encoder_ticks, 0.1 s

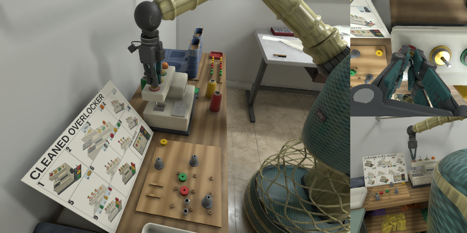R joints 130 15 45 74 -43 -76 61, 869 -69 231, 0 0 -100, -41 -91 0, 10. Torso joints 469. Base. Camera 750 582 617, 4 -75 -66, -100 -5 0
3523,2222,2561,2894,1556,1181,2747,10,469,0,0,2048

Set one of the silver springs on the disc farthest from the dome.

3524,2222,2561,2895,1557,1182,2748,26,469,0,0,2048
